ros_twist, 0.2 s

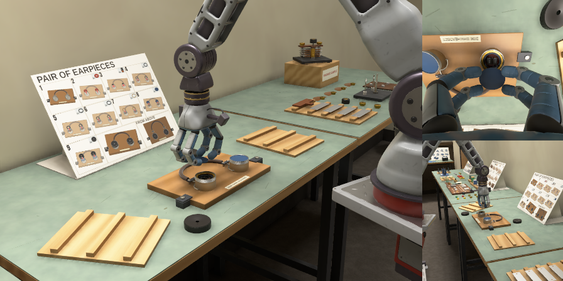R 518 -423 900, 0 0 -100, 95 33 0, 30, tips 19 -24 129, 18 22 129, -18 23 130, -18 -25 131. Camera 1047 502 1336, -49 -80 -34, -85 53 -2

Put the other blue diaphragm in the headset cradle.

twist: {linear: {x: -0.014, y: 0.045, z: -0.040}, angular: {x: 0.00, y: 0.00, z: 0.00}}
gripper: {position: 0.029}
thumb: {thumb_x: 0.000, thumb_y: 0.000, thumb_z: 0.000}
index: {index_x: 0.000, index_y: 0.000, index_z: 0.000}
middle: {middle_x: 0.000, middle_y: 0.000, middle_z: 0.000}
ring: {ring_x: 0.000, ring_y: 0.000, ring_z: 0.000}
